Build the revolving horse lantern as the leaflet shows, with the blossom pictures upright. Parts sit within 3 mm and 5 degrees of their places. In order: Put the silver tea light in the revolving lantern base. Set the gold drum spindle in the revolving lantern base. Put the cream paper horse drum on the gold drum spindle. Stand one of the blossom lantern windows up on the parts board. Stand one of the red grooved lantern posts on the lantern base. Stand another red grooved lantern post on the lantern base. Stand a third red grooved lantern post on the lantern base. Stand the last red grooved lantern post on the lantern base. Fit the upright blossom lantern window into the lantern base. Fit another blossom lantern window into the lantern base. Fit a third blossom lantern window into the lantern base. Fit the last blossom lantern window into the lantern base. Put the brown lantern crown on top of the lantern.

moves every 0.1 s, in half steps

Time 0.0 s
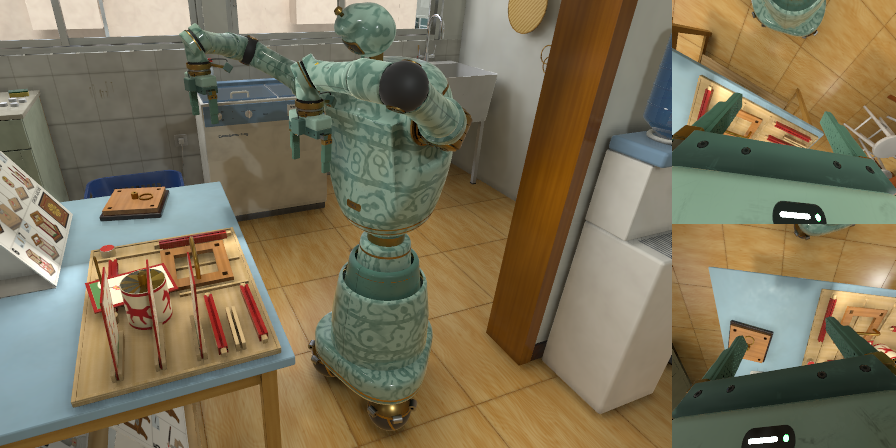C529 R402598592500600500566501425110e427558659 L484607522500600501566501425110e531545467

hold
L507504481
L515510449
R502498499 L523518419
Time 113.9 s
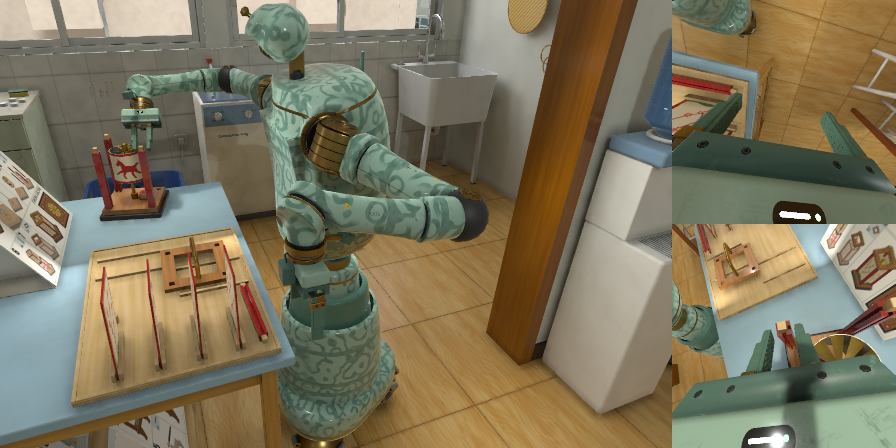C529 R351621590512572431402500482030e409583661 L488639415500600500538500407110e557594433

R500434500
R502436499
R500460500
R500486500
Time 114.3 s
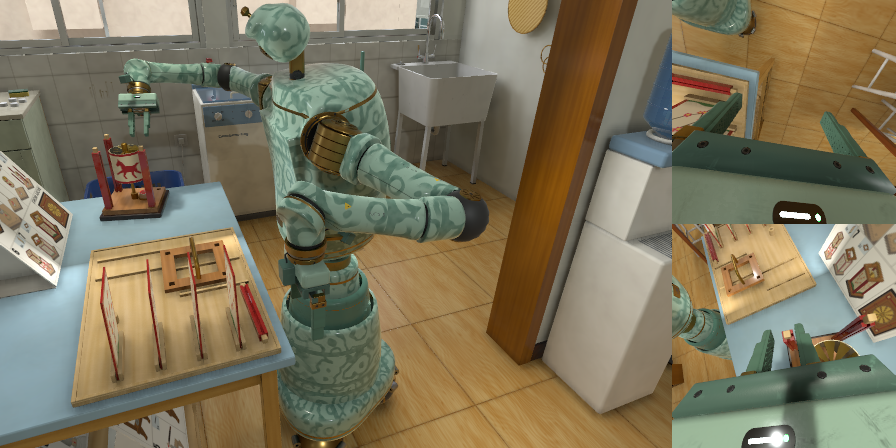C529 R351611590512572432402500482030e409581661 L488639415500600500538500407110e557594433

hold
hold
R502498499 B496501497
B485503487
B471506474
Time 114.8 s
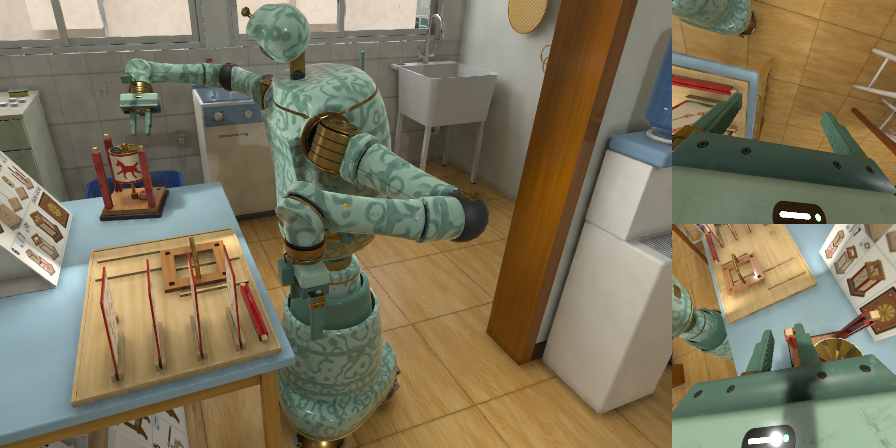C529 R353611592512572431401500483030e413581662 L488639415501600500536500407110e558594433

B457510462
B448512454
B446513451
B449513453
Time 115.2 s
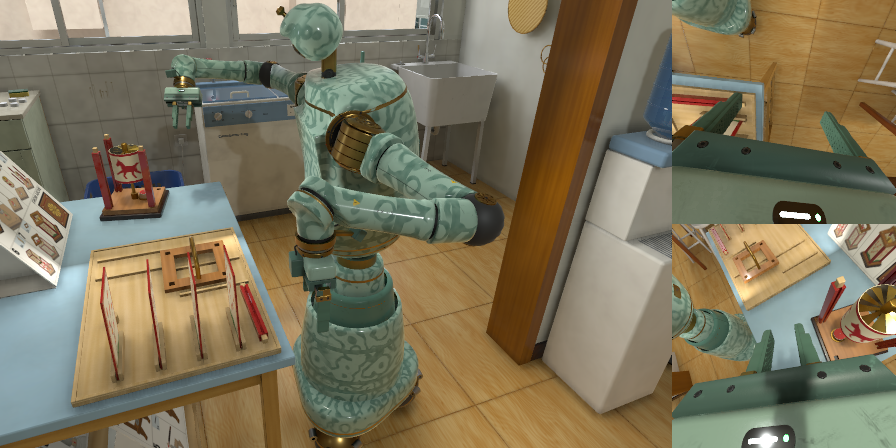C529 R381610613503572430400500496030e448581675 L493638420500600500525500403110e563594429

B456511460
B468507472
B483503486
hold
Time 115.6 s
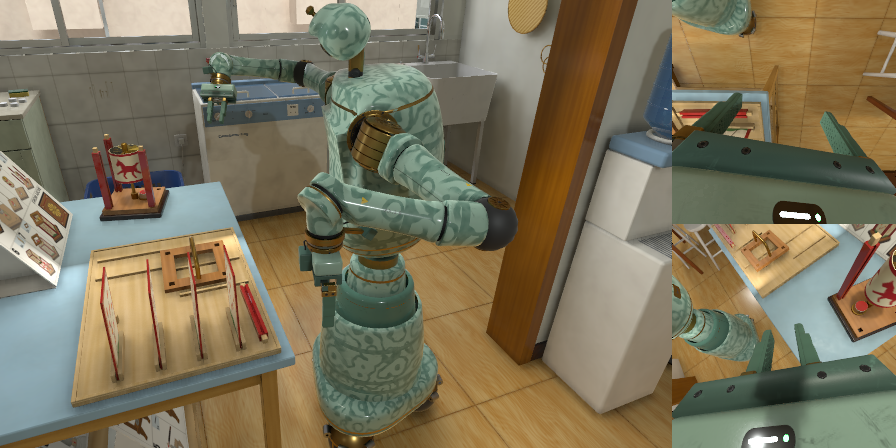C529 R401610624496572430400499505030e473581681 L496638423500600500516500401110e566594426

hold
hold
hold
hold
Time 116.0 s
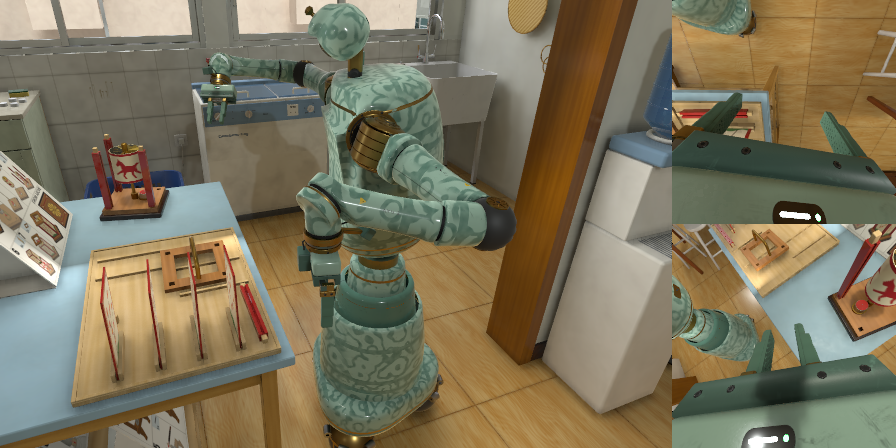C529 R401610624497572430400500504030e473581681 L496638423500600500516500401110e567594426

hold
hold
hold
R511506469500512485504
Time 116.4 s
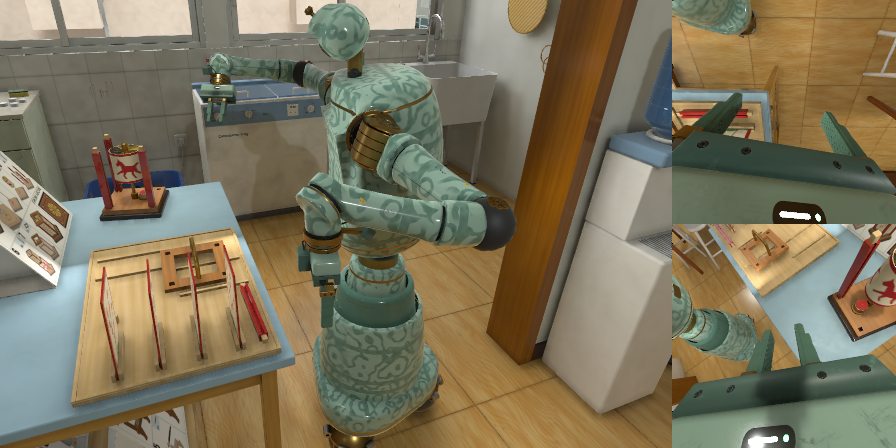C529 R400611624497572430400500504030e473581680 L495639423500600500516500401110e567594426

R519512435497522471500
R527516412497530463500
R530518404497534459500
R534520401499534456500
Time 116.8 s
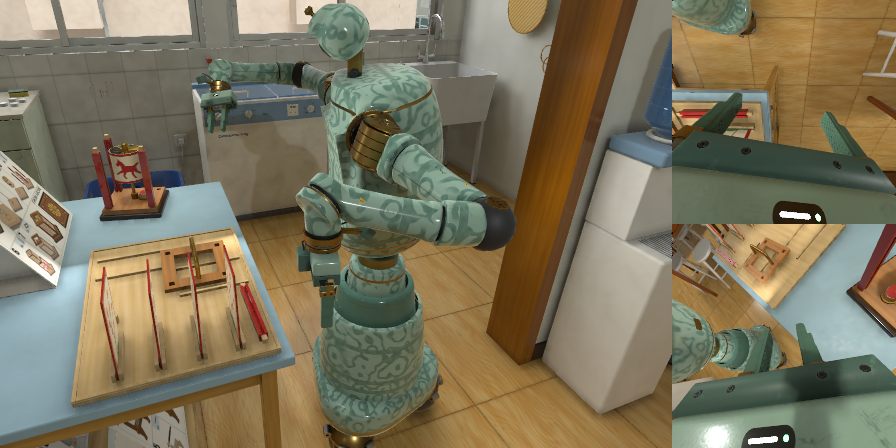C529 R405614608501571430406524524034e470582679 L495639423500600500516500401110e567594426

R532520402499534456500
R532520402499536456500
R532522402501536456500
R532524402501534456500e458504473
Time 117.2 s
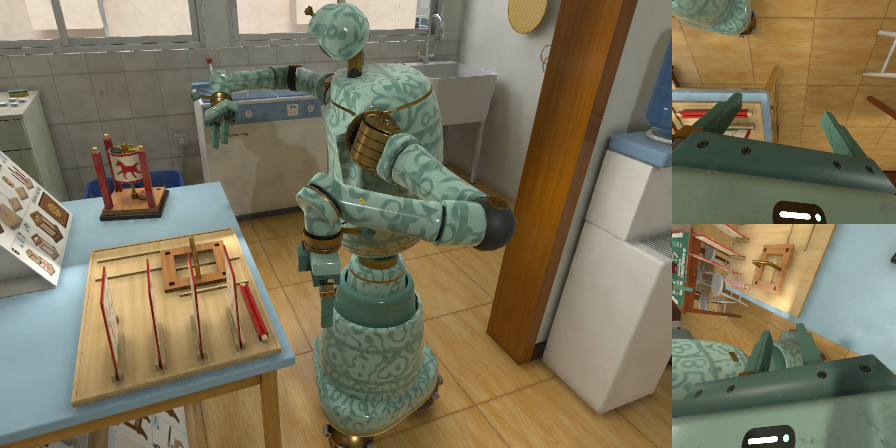C529 R412619587506571429427551545034e463584675 L495639423500600500516500401110e566594426

R531524400501534456500e452504467
R531524400501534456500e451508463
R531528400503534455500
R532528402503534455500
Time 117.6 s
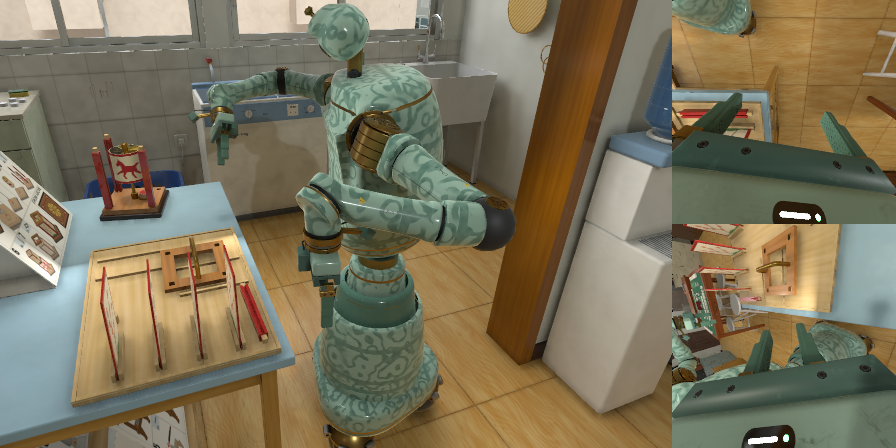C529 R419624567511569429460569560034e452585667 L495639423500600500516500401110e566594426

R534530401505534456500
R532530402505534456500
R531532400505534456500
R529536400504534455500e451518425
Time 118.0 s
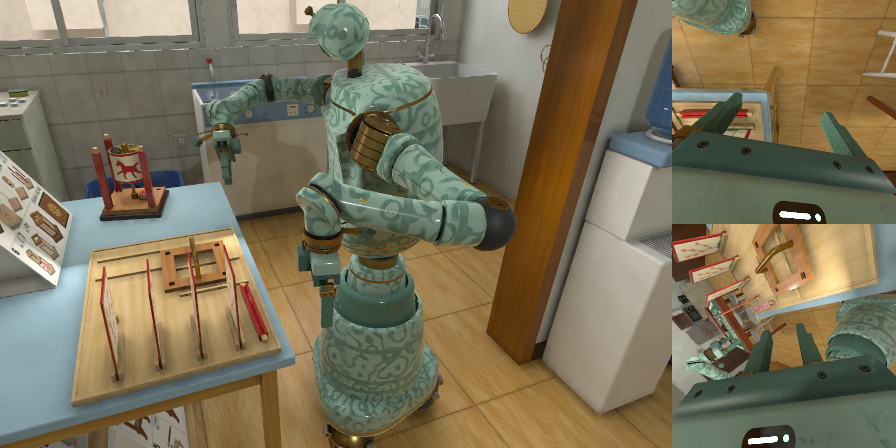C529 R426631546516568428499573568034e441589654 L495639423500600500516500401110e566594426

R530536402507534456500
R532538402509534455500
R532540402509534455500
R529540400509534455500
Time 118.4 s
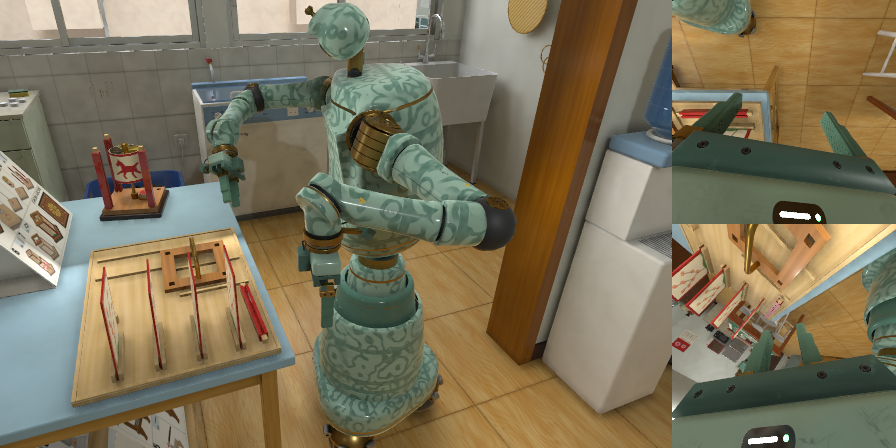C529 R432638525521566428539562568034e433594637 L495639423500600500516500401110e567594426

R530542402509532455500
R530544402509532455500
R530544402511532457500
R529544400511532457500
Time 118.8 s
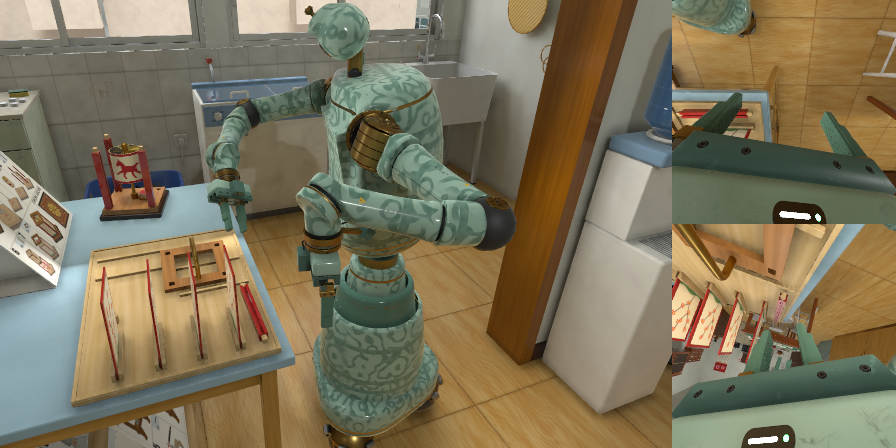C529 R439647504526563427570539559034e430602617 L495639423500600500516500401110e566594426

R530544402511532457500
R526542410510530459500
R523538421510526465500
R518530438508520472500
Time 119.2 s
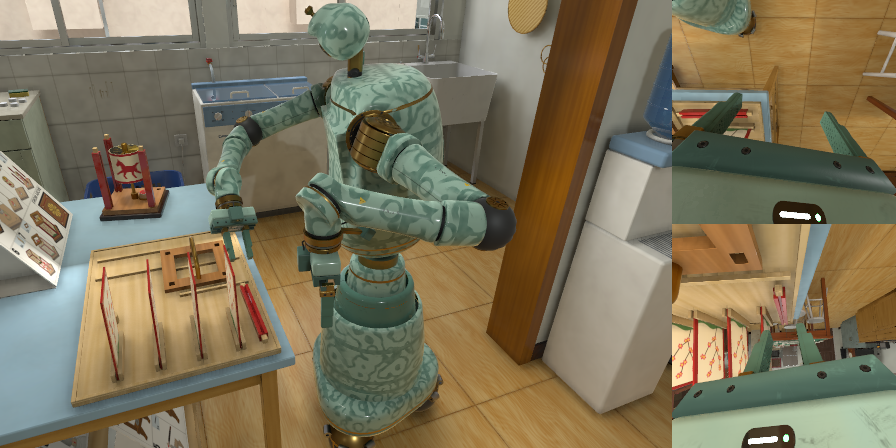C529 R445656485530561427589510545034e433610598 L495639423500600500516500401110e566594426

R513522456507514481500
R505514477503508491500
R502510493
R498506501
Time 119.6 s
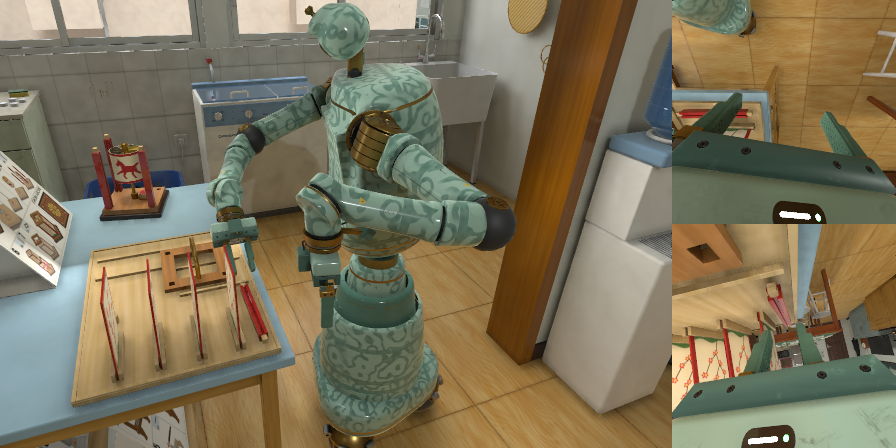C529 R447659479531560426592501539034e436613592 L495639423500600500516500401110e567594426

R501504502500500500500
hold
R500502500
R500500500
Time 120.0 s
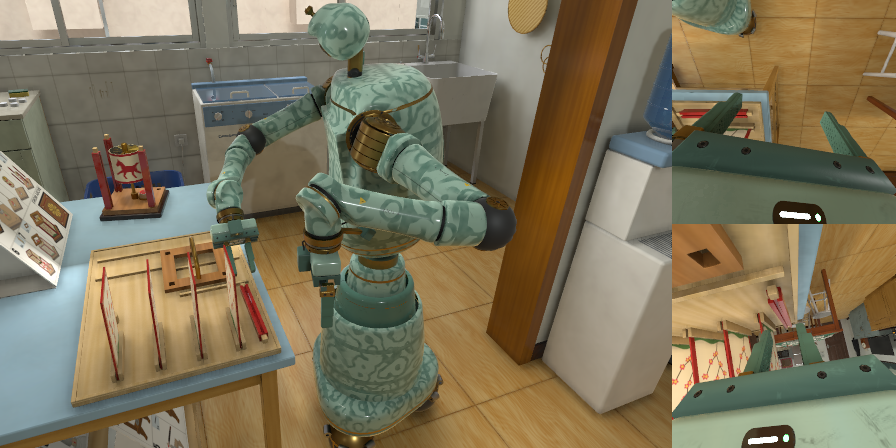C529 R447660479531560426592500539034e436614592 L495639423500600500516500401110e567594426

hold
hold
hold
R499522503
R495542504499500498500
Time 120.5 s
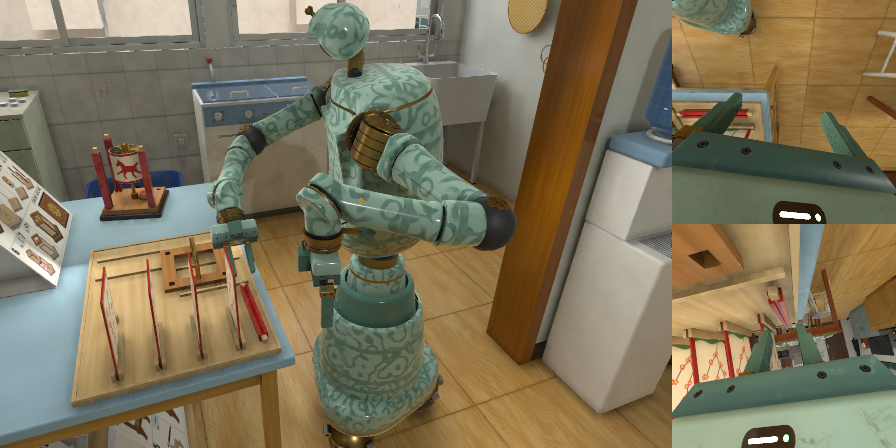C529 R447661479531560426592501539034e436615592 L495639423500600500516500401110e567594426

R497546503
R498534501
R500526500
R502520499
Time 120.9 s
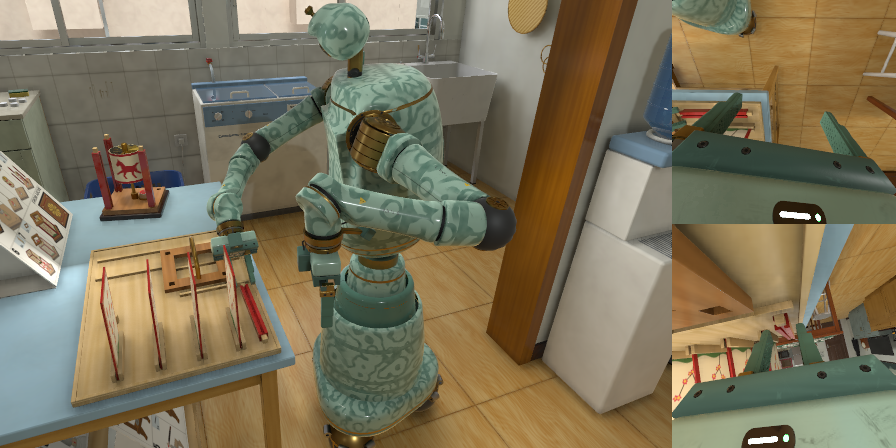C529 R446670480532560426592500540034e439620591 L495639423500600500516500401110e567594426

R501512502
hold
hold
R500498500
R500498500500500500466
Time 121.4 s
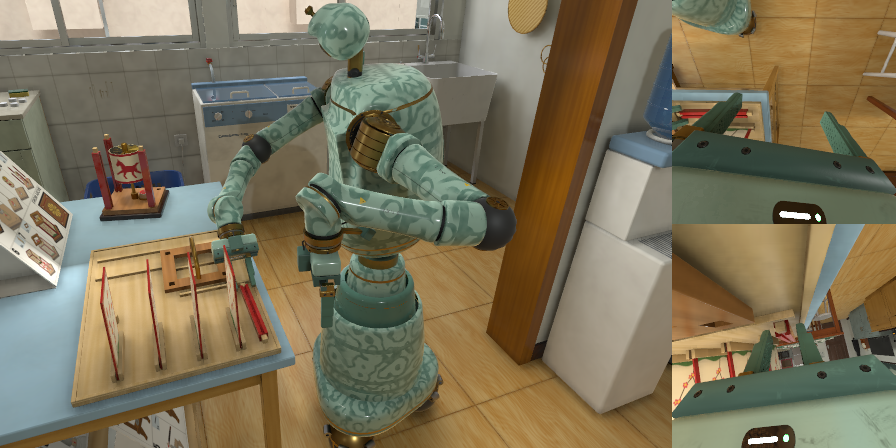C529 R446671480532560426592500539034e440621591 L495639423500600500516500401110e567594426

hold
hold
hold
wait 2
R500486500
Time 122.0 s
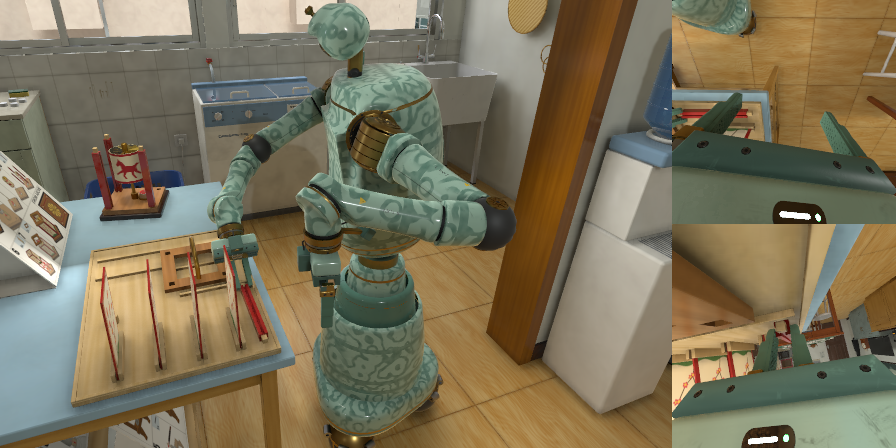C529 R446671480532560426592500539019e440621590 L495639423500600500516500401110e567594426

R500470500
R500452500
R500438500
R502420499e473450508
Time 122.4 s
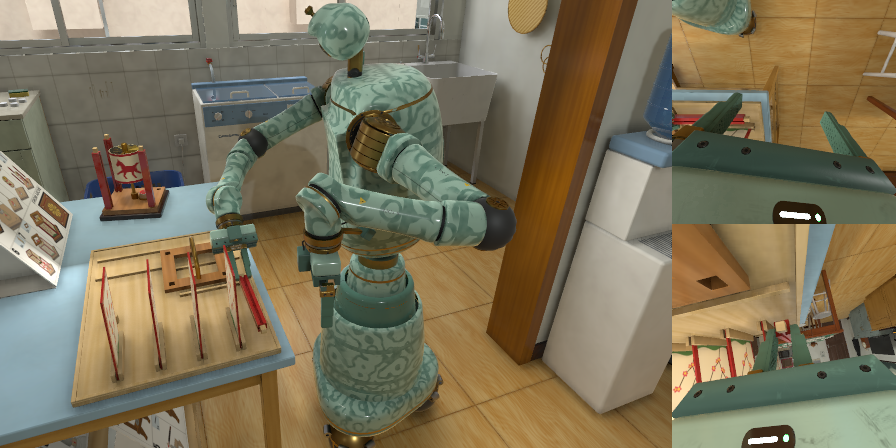C529 R446662480531560426592500539019e437615592 L495639423500600500516500401110e567594426

R502408499e471442509
R500400500e475440508
R500398500e479440507
R502396499
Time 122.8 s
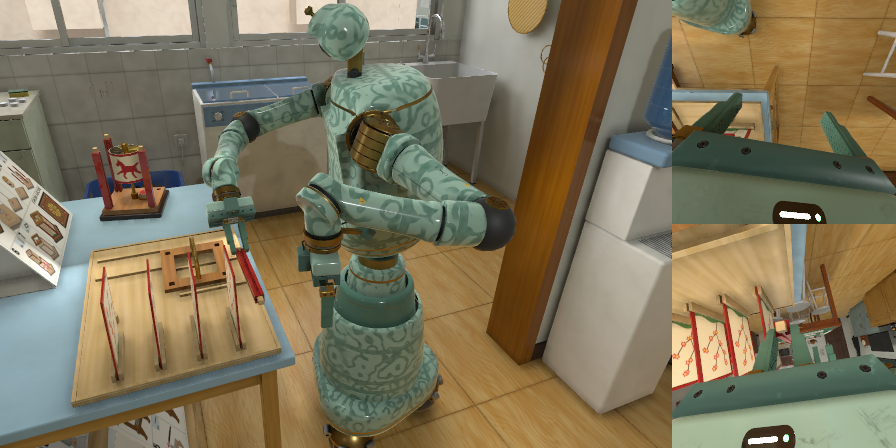C529 R446642480531560427592500539019e431603593 L495639423500600500516500401110e567594426

R502396499
R502398499
R500404500498500501500
R500438500
